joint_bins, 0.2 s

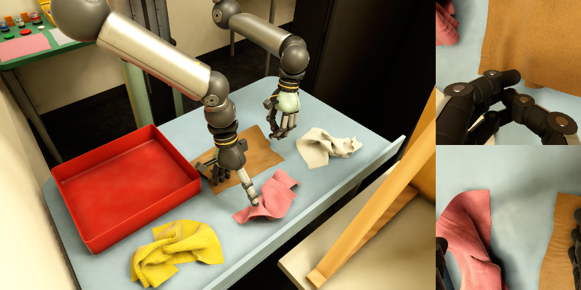R joints 67 17 -112 68 -44 -25 -42, 597 -109 48, 31 0 -95, -95 0 -31, 126, tips 0 -75 145, 23 74 146, 0 74 147, -23 74 147. L joints 9 -8 9 83 -54 -82 47, 521 117 73, 12 -24 -96, -99 -4 -12, 0, tips 0 1 143, 23 3 143, 0 -11 148, -23 3 144. Torso joints 915. Base. Camera 974 -440 714, -58 41 -70, 60 80 -2

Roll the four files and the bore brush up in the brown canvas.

127 128 128 129 129 127 128 255 128 128 128 128 128 128 128 128 128 128 128 128 128 123 142 130 112 127 131 0 128 133 130 128 126 129 128 126 129 128 126 129 128 128 128 128
